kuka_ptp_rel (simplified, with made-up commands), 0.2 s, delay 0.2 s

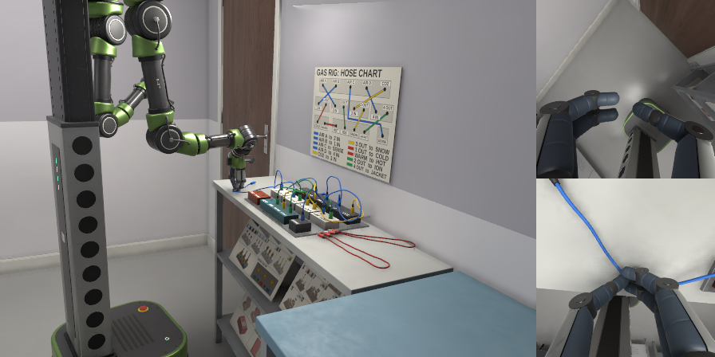R joints 0 1 92 40 -92 92, 470 -148 867, 0 0 -100, -1 -100 0, 0, tips 0 -5 144, 12 4 146, -12 4 146. L joints 26 -14 140 27 -110 100, 358 341 1058, 11 33 -94, 48 -84 -24, 16, tips 0 17 130, 12 -16 131, -12 -16 130. Torso joints 743. Base. Camera -448 -1573 1334, 59 77 -24, 80 -60 3

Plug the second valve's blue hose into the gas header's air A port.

R: GRIP(30.7)
R: SET_thumb({thumb_x 0.0, thumb_y 1.3, thumb_z 0.4})
R: SET_middle({middle_x 0.0, middle_y -1.6, middle_z 0.2})
